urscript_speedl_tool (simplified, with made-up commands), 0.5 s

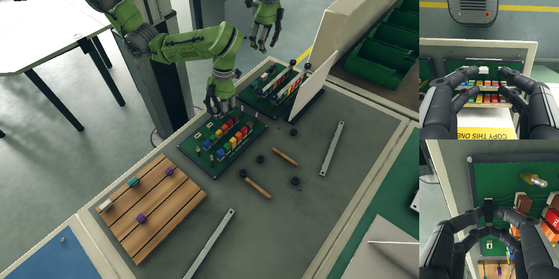R -12 584 514, -12 99 -12, 72 0 -69, 7, tips 18 -12 145, 18 11 145, -18 4 142, -18 -5 142. L 163 479 739, 0 100 0, 69 0 72, 32, tips 18 24 147, 18 -24 147, -18 -24 147, -18 24 147. Base. Camera 1492, -6 82 57, 100 7 0

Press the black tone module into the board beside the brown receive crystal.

right: speedl(in_tool([0.003, -0.001, 0.022, 0.00, 0.00, 0.00]), a=5)
right: rq_move(255)
right: set_thumb([0.000, 0.002, 0.001])
right: set_index([0.000, 0.000, 0.000])
right: set_middle([0.000, 0.000, 0.000])
right: set_ring([0.000, 0.000, 0.000])
left: speedl(in_tool([0.001, 0.001, 0.000, 0.00, 0.00, 0.00]), a=5)
left: rq_move(192)
left: set_thumb([0.000, 0.000, 0.000])
left: set_index([0.000, 0.000, 0.000])
left: set_middle([0.000, 0.000, 0.000])
left: set_ring([0.000, 0.000, 0.000])
set_base([0.000, 0.000, 0.000])
